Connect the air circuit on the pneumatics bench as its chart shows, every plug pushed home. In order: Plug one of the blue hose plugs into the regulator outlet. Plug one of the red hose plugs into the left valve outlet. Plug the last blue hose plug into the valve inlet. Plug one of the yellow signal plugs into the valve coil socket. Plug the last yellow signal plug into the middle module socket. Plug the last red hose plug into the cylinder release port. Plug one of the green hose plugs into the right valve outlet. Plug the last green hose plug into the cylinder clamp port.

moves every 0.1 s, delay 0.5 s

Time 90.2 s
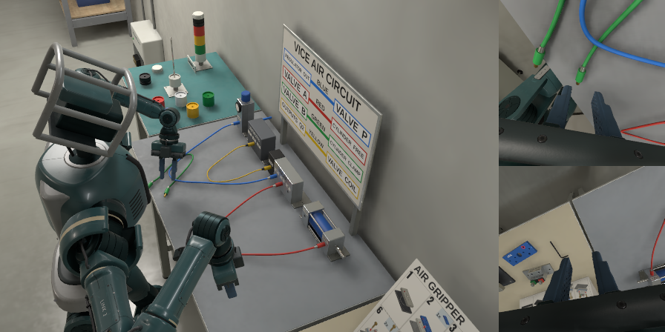C540 R492745429516599504477499597030e447716365 L431801584493590457599500485030e365727622

L498510496500502500500
L495520493501503499500
L496524494501503499500
L497523496
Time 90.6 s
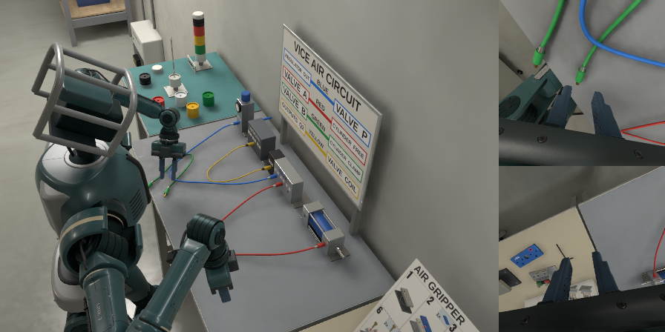C540 R490743426515599504477500597030e444717365 L431801584493590457599500485030e365727622

L499519498
L500514500
L500507500
L500502500
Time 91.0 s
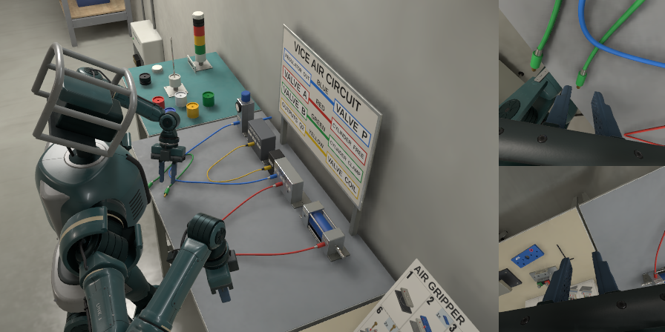C540 R490743426514599503477500597030e445717365 L430806582492590458598500482030e367727622

hold
L500501500500500500470
hold
hold
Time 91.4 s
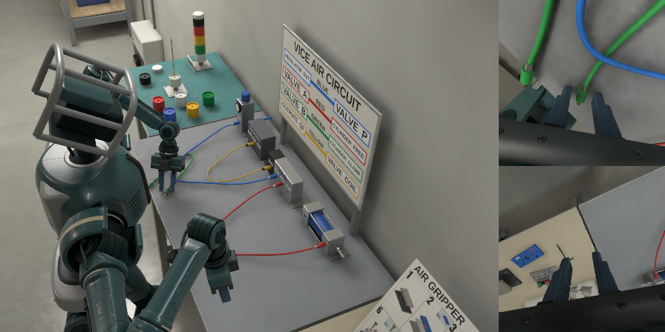C540 R490743426514599503477500597030e445717365 L429814581492590458598500481030e372726624

L502501499
hold
hold
L500499499
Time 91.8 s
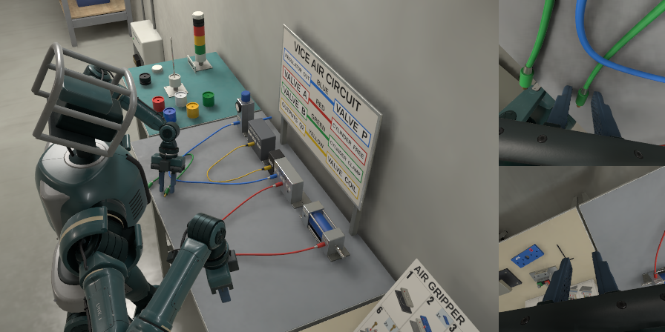C540 R490743426514599503477500597030e445717365 L429814581491590458598500481024e373726624

Re500501500 L500492499e496497499
L500483500
L499474500
L500468500
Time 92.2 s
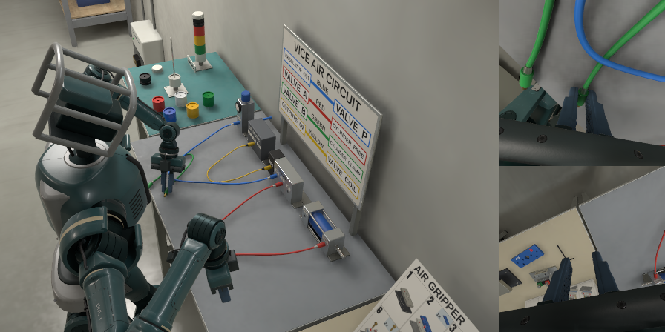C540 R490743426514599503477500597030e445717365 L429814581492590458598500481012e373726624

L500469499
L500474499
L500485500
L500495500
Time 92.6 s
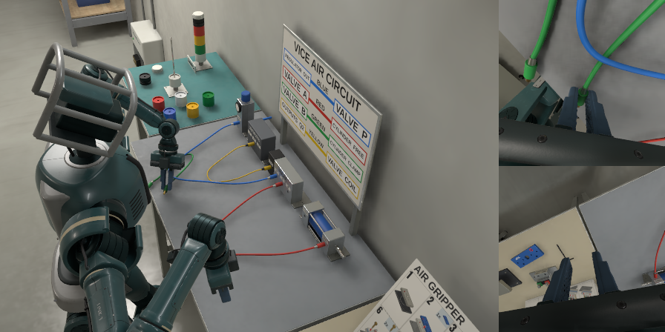C540 R490743426514599503477500597030e445718365 L429810581492590458598500481012e371725624

hold
L500500500
hold
hold
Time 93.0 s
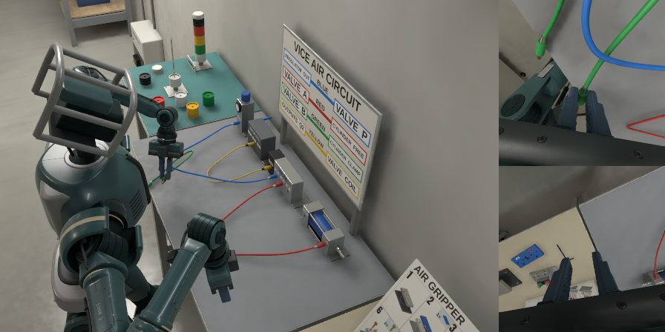C540 R490743426514599503477500597030e445717365 L429797581492591458598500481012e364725621

hold
hold
hold
hold
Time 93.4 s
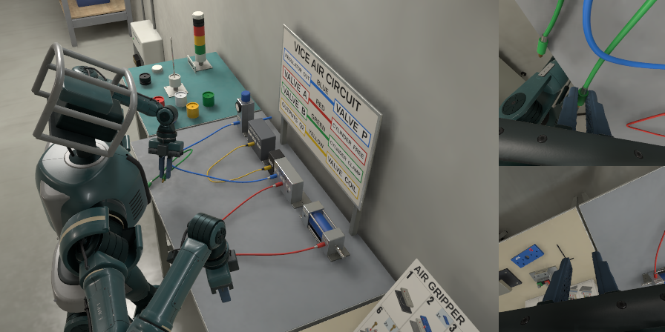C540 R490743426514599503477500597030e445717365 L429797581492591458598500481012e364725621

hold
hold
hold
L511492499500491500500
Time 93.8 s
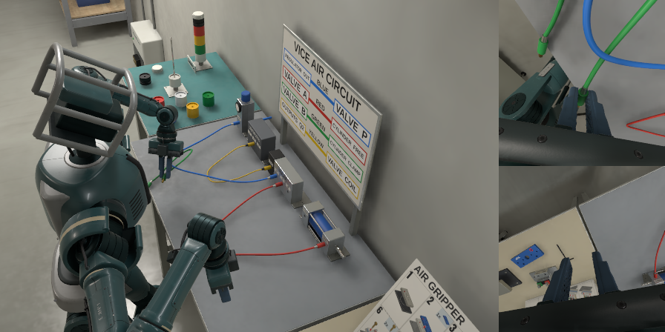C540 R490743426514599503477500597030e445717365 L429797581492591458598500481012e364725621

L522484498500481500500
L531478498500474500500
L536475498499470500500
L540474497499466500500
L543476497500464500500
L546480497500464500500
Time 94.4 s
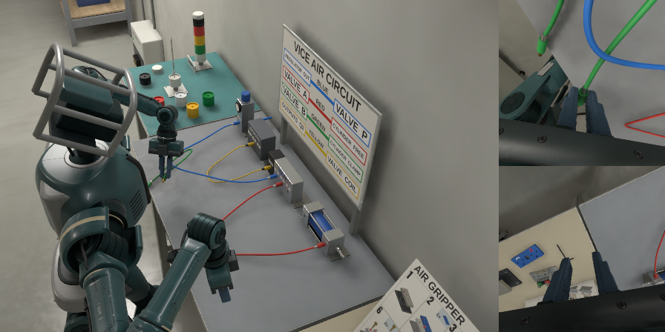C540 R490743426514599503477500597030e445717365 L431796581494591458599500486012e364725621

L548484498499464500500
L550490499499463500500
L551495498499463500500
L553501498500464499500e553493503
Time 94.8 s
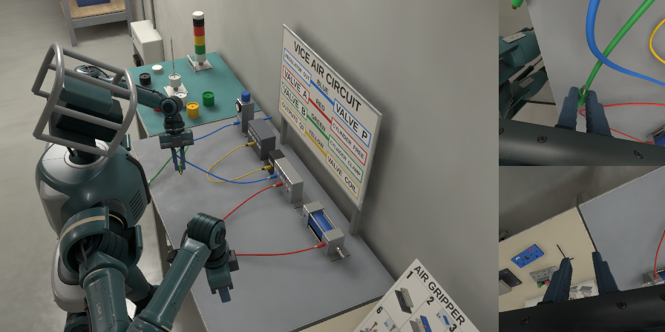C540 R490743426514599503477500597030e445717365 L446786580512590459596500529012e368725623

L555507499500464500500e559492500
L557513500500464500500e563493496
L556517500500465500500e565497489
L554521498500467500500e563501484
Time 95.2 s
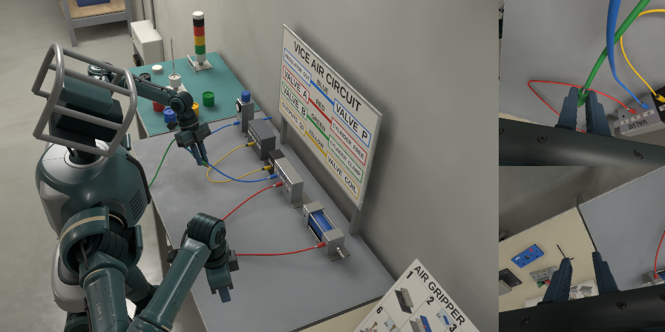C540 R490743426514599503477500597030e445717365 L466779580531591472567500574012e381723626

L551523496500470500500e561507478
L545525495500474500500e553509476
L537526495500478499500
L527523496501484500500
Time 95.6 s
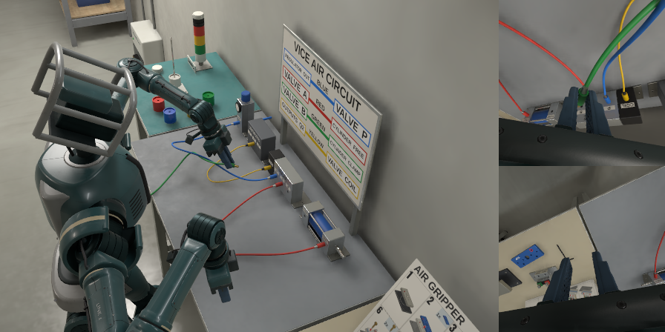C540 R490743426514599503477500597030e445717365 L490782579542590491520500598012e406720627

L519518497501490500500
L510510498500495500500
L503504500500498500500
L500500501
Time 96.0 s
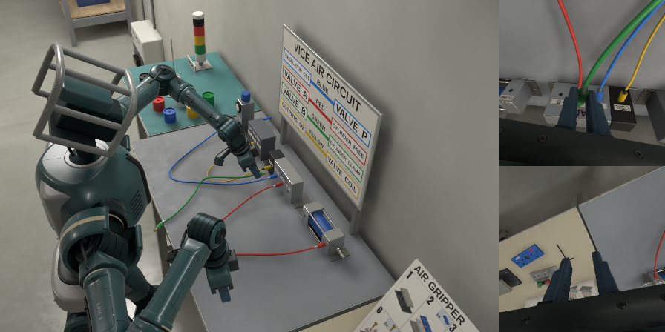C540 R490743426514599503477500597030e445718365 L512791578542590510476501597012e432722618

hold
hold
hold
hold
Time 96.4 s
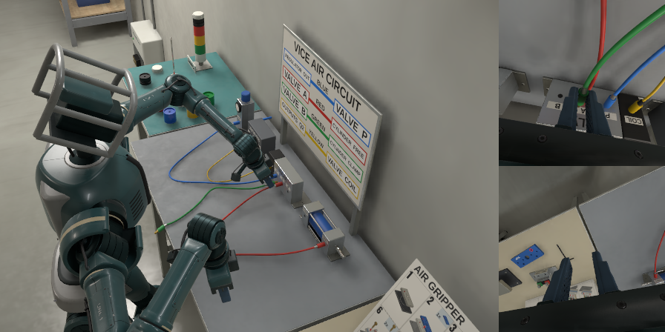C540 R490743426514599503477500597030e445718365 L521799576540590517460500592012e443727611

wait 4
L504506495
L509511489
L512514486
L512513487
L512509492
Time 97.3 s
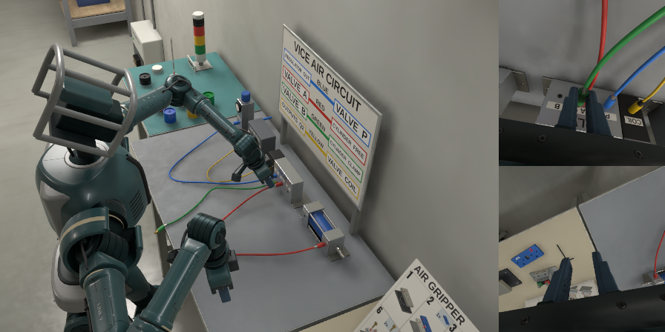C540 R490743426514599503477500597030e445718365 L521799576540590518460500592012e443727611

L511505497
L507502499
hold
L500500500
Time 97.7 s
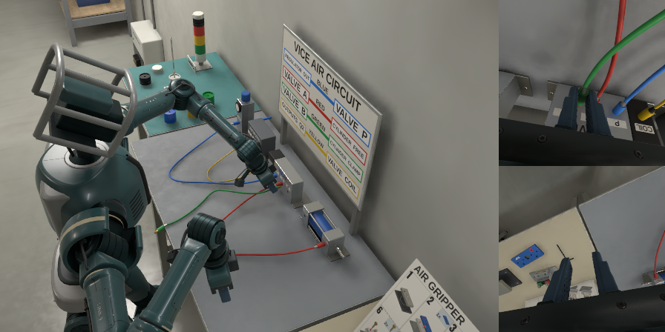C540 R490743426514599503477500597030e445718365 L524803573540590518460500592012e447729607

hold
hold
hold
hold
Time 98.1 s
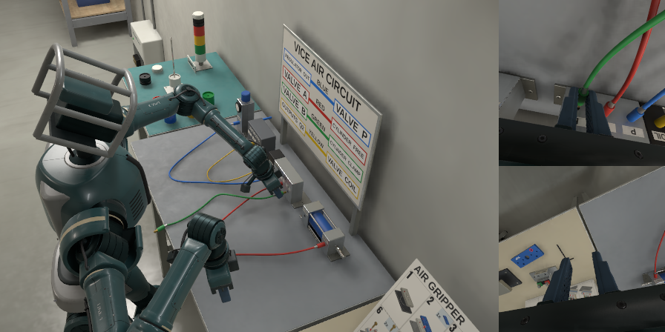C540 R490743426514599503477500597030e445718365 L528806571540590518460500592012e450731603

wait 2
L502500501499500501500
L503500501
L504500501
L505500502
L506500503
L507500503e504497496
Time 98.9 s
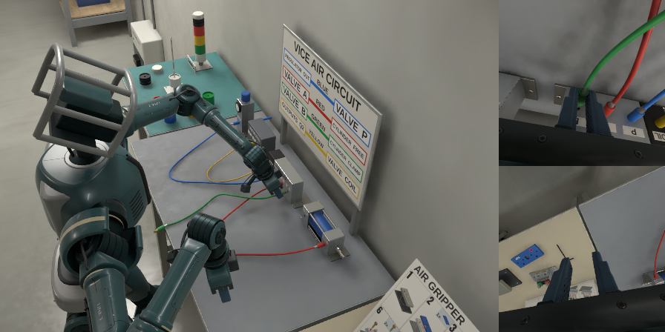C540 R490743426514599503477500597030e445718365 L528806571540590518460500592012e450731604

L511500505
L514500506
L515499507
L517499508
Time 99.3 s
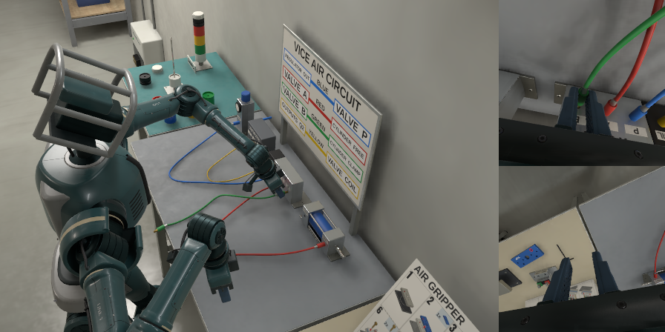C540 R490743426514599503477500597030e445718365 L530806571539591517460500592012e451731603

hold
hold
L509499505
L505499503
